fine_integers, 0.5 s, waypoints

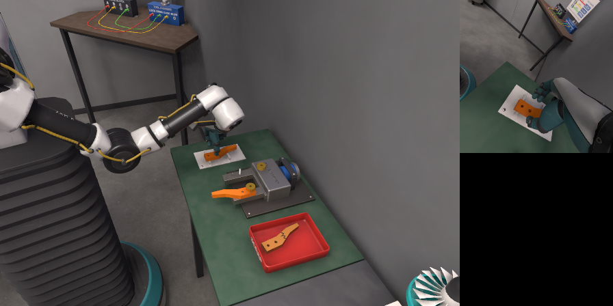R 537 -123 58, 0 0 -100, 14 99 0, 40, tips 15 19 124, 23 74 126, 7 74 125, -10 40 66, -21 40 59. Base. Camera 180 -894 751, 37 67 -65, 88 -47 1
53747,-12300,5827,-2209,-31306,3,3952,1549,1946,12435,2345,7403,12551,663,7395,12515,-994,4033,6570,-2117,3965,5917,0,0,0

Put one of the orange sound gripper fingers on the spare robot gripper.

53724,-12357,2901,-2214,-31301,9,3979,1559,1928,12440,2417,7449,12550,658,7447,12512,-1003,4008,6545,-2164,3957,5843,-4,19,-2
